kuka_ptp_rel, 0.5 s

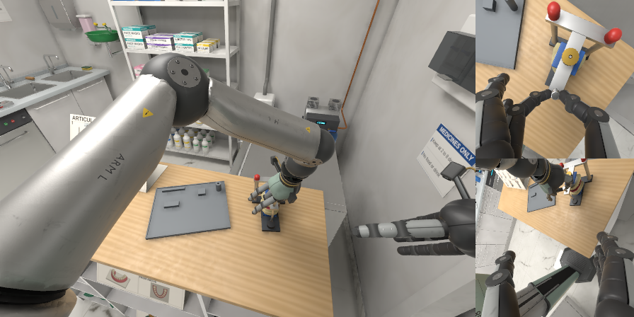R joints 53 74 -16 139 -79 28 -129, 393 -187 364, 20 64 -74, 42 -74 -52, 126, tips 0 -75 145, 23 74 147, 0 74 147, -23 74 147. L joints 113 -6 -126 82 -65 12 -66, 598 5 164, 25 18 -95, 49 -87 -4, 9, tips 0 15 144, 23 -78 145, 0 -12 146, -23 -78 145. Torso joints 856. Base. Camera 139 18 695, 76 19 -62, 24 -97 0

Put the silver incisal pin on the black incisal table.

L: PTP_REL {A1 -0.79, A2 -0.13, A3 -0.39, A4 -0.23, A5 0.40, A6 -0.61, A7 0.10}
L: GRIP(0.0)
